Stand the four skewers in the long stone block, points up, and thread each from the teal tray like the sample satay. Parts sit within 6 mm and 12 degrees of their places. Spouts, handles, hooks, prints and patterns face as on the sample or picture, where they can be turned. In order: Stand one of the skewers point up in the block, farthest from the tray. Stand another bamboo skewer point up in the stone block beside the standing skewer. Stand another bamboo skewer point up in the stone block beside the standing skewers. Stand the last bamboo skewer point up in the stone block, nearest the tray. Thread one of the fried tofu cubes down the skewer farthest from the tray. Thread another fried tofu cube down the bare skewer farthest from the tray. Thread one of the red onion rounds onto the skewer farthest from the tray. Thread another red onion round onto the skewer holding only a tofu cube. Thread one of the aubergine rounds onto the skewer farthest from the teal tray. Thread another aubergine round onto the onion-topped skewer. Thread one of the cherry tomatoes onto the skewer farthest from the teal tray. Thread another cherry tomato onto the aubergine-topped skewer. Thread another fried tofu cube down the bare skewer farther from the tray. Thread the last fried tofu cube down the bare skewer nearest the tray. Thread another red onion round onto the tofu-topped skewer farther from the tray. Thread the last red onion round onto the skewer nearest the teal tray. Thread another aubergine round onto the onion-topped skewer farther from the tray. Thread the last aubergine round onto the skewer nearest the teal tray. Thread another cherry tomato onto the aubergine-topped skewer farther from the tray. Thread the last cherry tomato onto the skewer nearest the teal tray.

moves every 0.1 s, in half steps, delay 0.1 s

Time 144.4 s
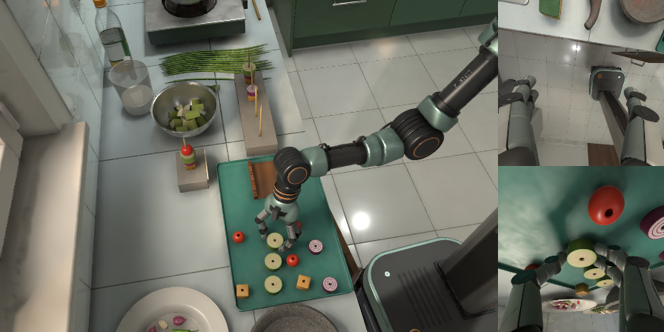C556 R510746360485593465586495448039t500470646i512527647m488526647e595695403 L589685255500600500476500597126t500575645i512426647m488426647e651577246

R498436532500504500500t500510497i500493498m500495498
R497432557500508500500t500510497i500493498m500493498
R495438578500510500500i500492498
R493446592500512500500t500509498
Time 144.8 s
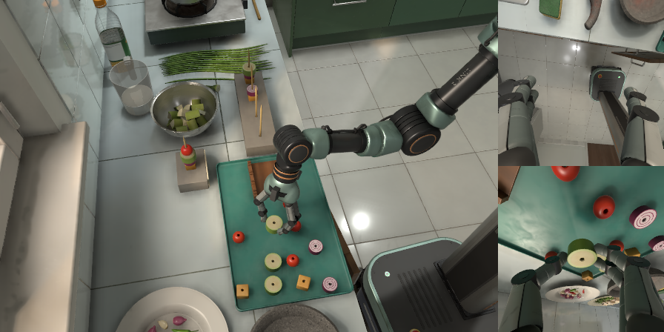C556 R509734368483593466583495445036t500473645i512526647m488525646e594696407 L589685255500600500476500597126t500575645i512426647m488426647e651577246

R493450598500512500500
R493450598500512500500t500505499i500494499m500496499
R491450598500514500500
R492450596500514500500t500506499
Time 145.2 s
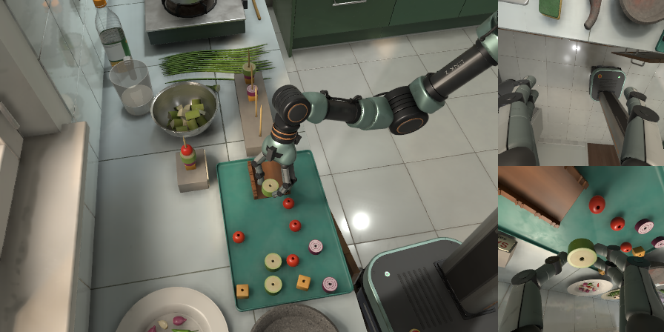C556 R507723389480593468578495437036t500473645i512526647m488525646e592696423 L589685256500600500476500597126t500575645i512426647m488426647e651577246

R494450597500512500500
R492450594498512499500
R491450598499514497500
R491450598500514500500
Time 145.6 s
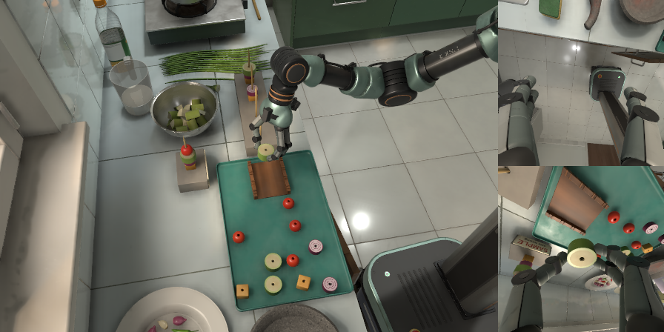C556 R504713410477592470571495430036t500472646i512526647m488525646e589691441 L589685256500600500476500597126t500575645i512426647m488426647e651577246

R493450598500512500500
R494450597500512500500
R494454597500514500500
R492458600500514500500
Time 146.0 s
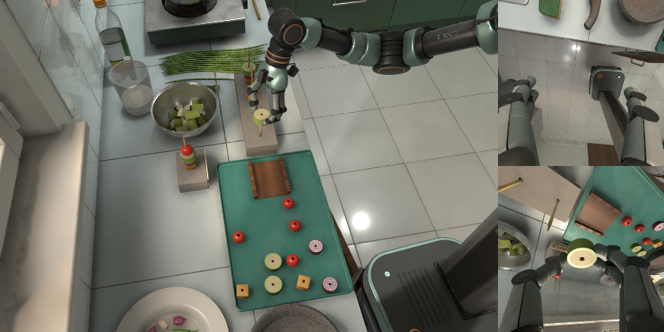C556 R502702431474593472564494423036t500472646i512526647m488525646e589682459 L589685256500600500476500597126t500575645i512426647m488426647e651577246

R491466602500514500500
R492474605502514501500
R492484607502514501500
R492492605500514500500
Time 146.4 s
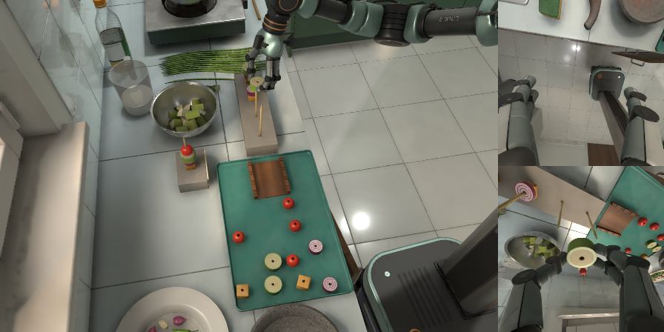C556 R500696457471593476554495416036t500473646i512526647m488524646e591668476 L589685256500600500476500597126t500575645i512426647m488426647e651577246

R492496605500514500500
R492500600502514501500
R493500581502512501500
R497498557501510503500
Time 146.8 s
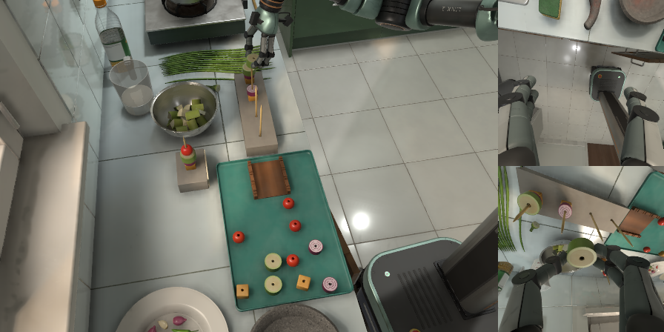C556 R497696476470593478546494412036t500473646i512526647m488524646e592663480 L589685256500600500476500597126t500575645i512426647m488426647e651577246

R501498530
hold
hold
hold
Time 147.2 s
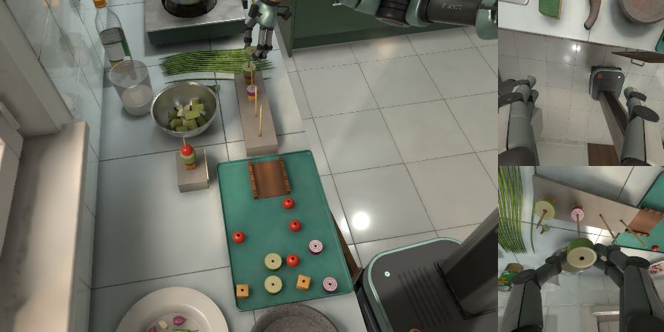C556 R497696482468592479544495410036t500473646i512526647m488524646e592661481 L589685256500600500476500597126t500575645i512426647m488426647e651577246

hold
hold
R503498497
R504496495
hold
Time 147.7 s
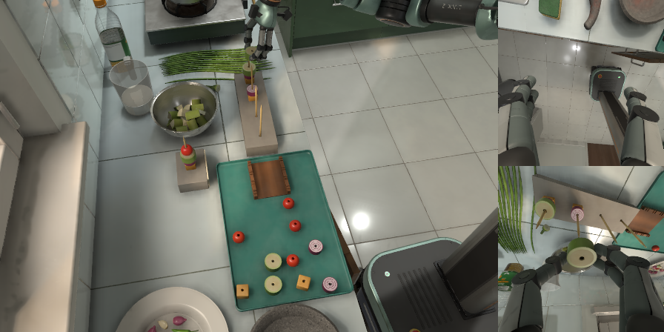C556 R497696482468593480543495410036t500473646i512526647m488524646e592661481 L589685256500600500476500597126t500575645i512426647m488426647e651577246

hold
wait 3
R503498499498500499500
hold
R503498499500500500500
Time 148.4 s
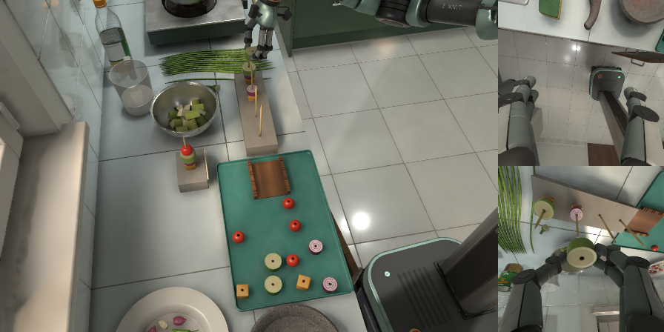C556 R497696482468593479543494410036t500473646i512526647m488524646e592661481 L589685256500600500476500597126t500575645i512426647m488426647e651577246

R502504501503500499500t500509497i500491498m500495499
R500520500505500493500t500514496i500488497m500492499
R498532499506500491500
R498538499505500493500i500487496m500491498
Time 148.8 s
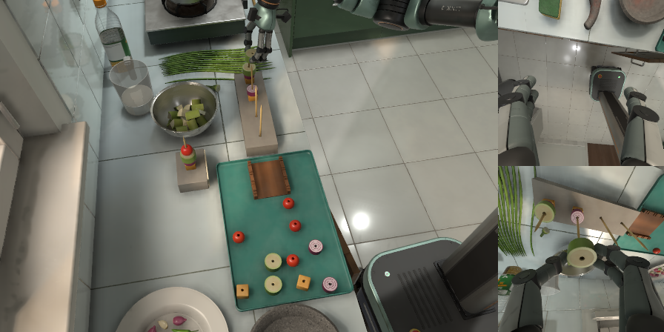C556 R497699482471594481543495410034t500474645i512526647m488524646e590662479 L589685256500600500476500597126t500575645i512426647m488426647e651577246

R500540500504500495500t500513496
R502538501
R506534500
R508540501t500515495i500486496m500490497
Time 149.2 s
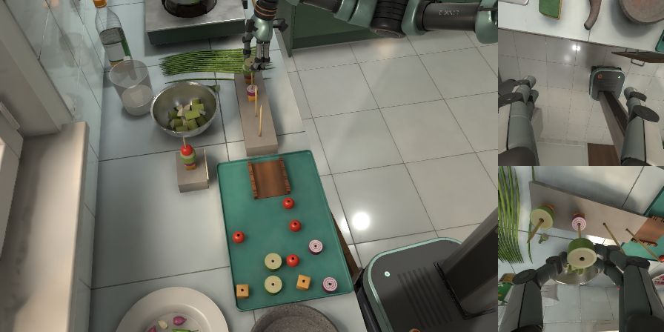C556 R496707482474595483543496410033t500474645i512526646m488524646e588665475 L589685256500600500476500597126t500575645i512426647m488426647e651577246

R504550501t500517494i500485496m500489497
R502562501t500519493i500483495m500487496
R502570501
R504574501m500487497
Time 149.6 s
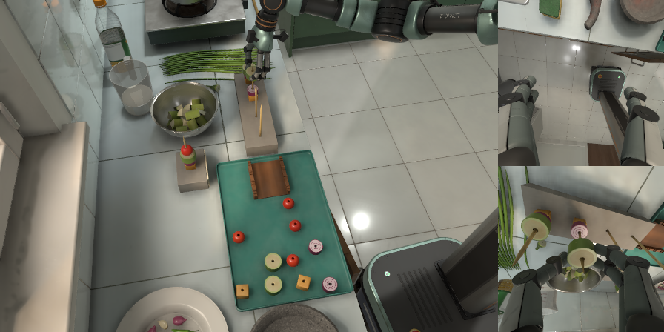C556 R496717482474595483543496410033t500475645i512526646m488523646e589668474 L589685256500600500476500597126t500575645i512426647m488426647e651577246

R504566500t500518494
R504552500
R506538500
hold
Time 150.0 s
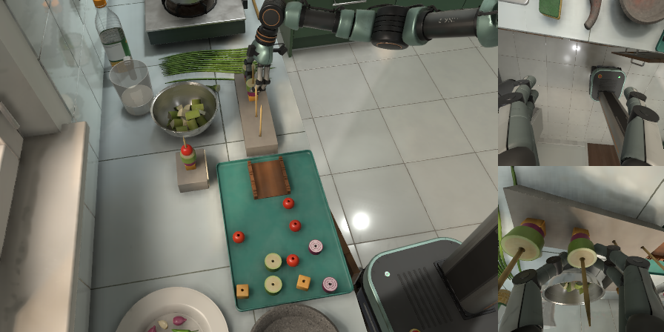C556 R496728482474595483543496410032t500475645i512526646m488523646e589671471 L589685256500600500476500597126t500575645i512426647m488426647e651577246

hold
R504512501
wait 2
R504506501t500514495i500486496m500490497
R504500501t500506499i500495499m500496499
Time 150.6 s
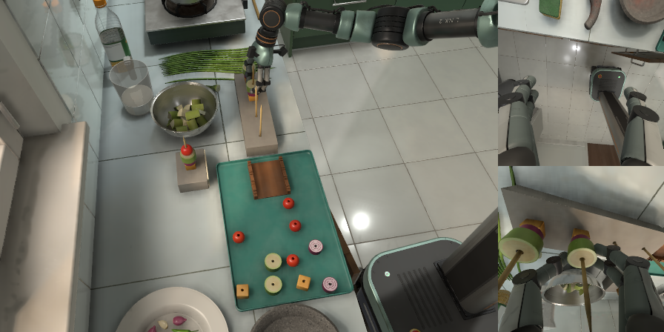C556 R497728482474595483543496410033t500475645i512526646m488523646e588671471 L589685255500600500476500597126t500575645i512426647m488426647e651577246

R504498501t500499500i500501500m500501500
R504498501t500498500i500502500m500502500
Rt500497500i500503500m500503500
R506494502t500497500i500504500m500504500
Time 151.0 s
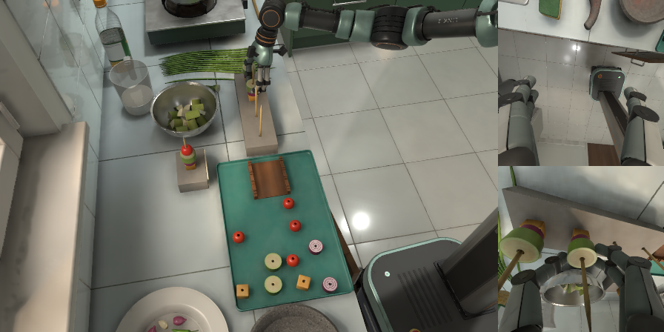C556 R497728482474595483543496410038t500472645i512528646m488526646e589671471 L589685256500600500476500597126t500575645i512426647m488426647e651577246

R512482507t500495500i500504500m500507500
R523472513m500505500
R543476522i500501500
R558484521
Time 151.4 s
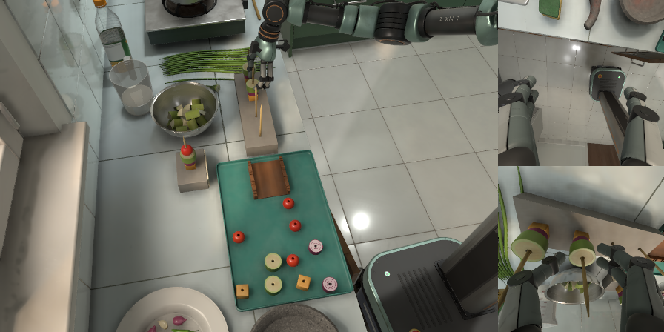C556 R500725484474595483543496410047t500468645i512532646m488531647e592670474 L589685256500600500476500597126t500575645i512426647m488426647e651577246

R553492496
R540498460499498502500
R525502426
R517504403498496499500
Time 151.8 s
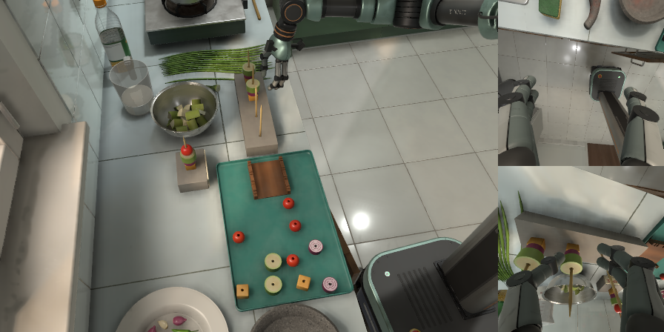C556 R510724481473595483544497410048t500467645i512532646m488532647e604667485 L589685256500600500476500597126t500575645i512426647m488426647e651577246

R515506394498496499500
R515504394500496500500
R514504396499496502500
R514504396497494501500
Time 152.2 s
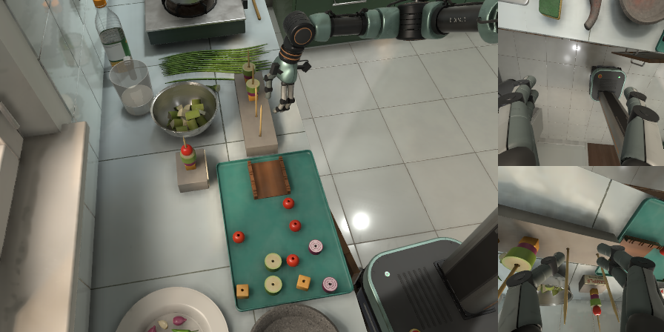C556 R513725458474595482546496411048t500467645i512532646m488532647e607674481 L589685256500600500476500597126t500575645i512426647m488426647e651577246

R514504396497492501500
R514504396497490501500
R514506396499490502500
R515506394499488502500
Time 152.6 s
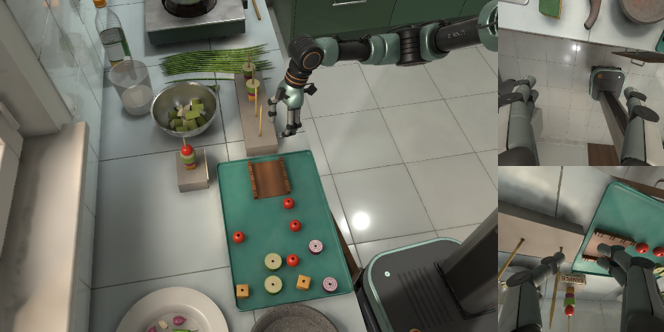C556 R515727435474594479552495414048t500467645i512532646m488532647e606686470 L589685256500600500476500597126t500575645i512426647m488426647e651577246

R513506398497488501500
R515506394497486501500
R514506396497484503500
R513506398497484503500
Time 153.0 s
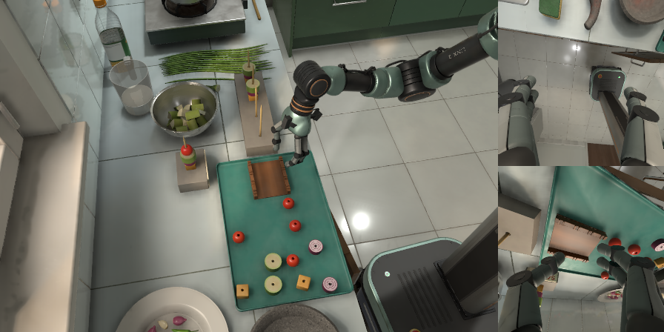C556 R518729411475594476560495420048t500467645i512532646m488532647e605697450 L589685256500600500476500597126t500575645i512426647m488426647e651577246

R514514400497484501500
R512520410499486502500
R508528437499490502500
R504532467
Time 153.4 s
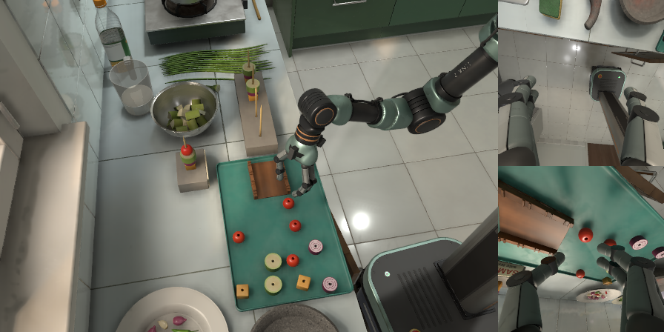C556 R520732390477593472568495427048t500467645i512532646m488532647e607703428 L589685255500600500476500597126t500575645i512426647m488426647e651577246

R504524489497498501500
hold
R500500504500500500500
R501498503
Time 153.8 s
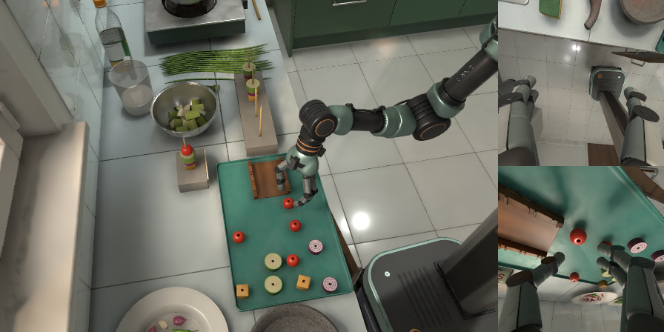C556 R521736388477593471570495428048t500467645i512532646m488532647e609704424 L589685256500600500476500597126t500575645i512426647m488426647e651577246

hold
hold
hold
R500498504
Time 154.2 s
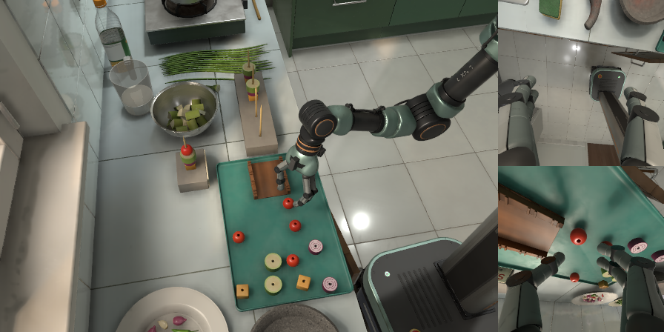C556 R521736388477593471570495428048t500467645i512532646m488532647e608704424 L589685255500600500476500597126t500575645i512426647m488426647e651577246

hold
R500498504
hold
hold
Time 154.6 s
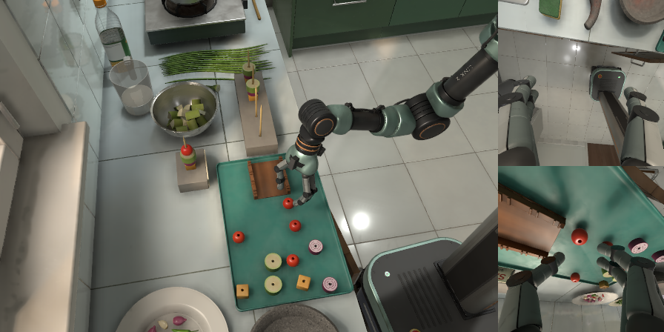C556 R521736388477593471570495428048t500467645i512532646m488532647e608704424 L589685256500600500476500597126t500575645i512426647m488426647e651577246

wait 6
R502514501t500504500i500495500m500495500
R500530500
R502538501t500504500
R502538501t500501500i500499500m500499500
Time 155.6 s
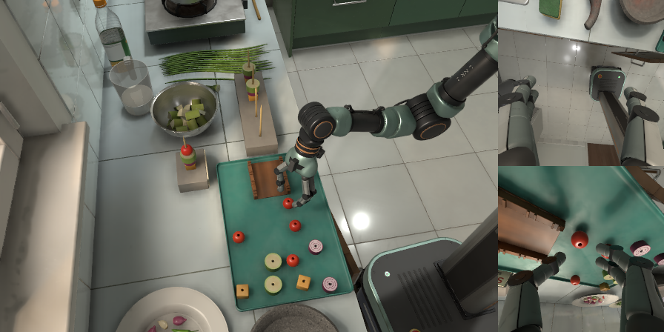C556 R520740388477593471569495428042t500469645i512529646m488529647e609704424 L589685256500600500476500597126t500575645i512426647m488426647e651577246

R502536501t500507499i500495499m500495499
R501530503t500501500i500499500m500498500
R501516503t500507499i500494499m500494499
Rt500499501i500501501m500501501
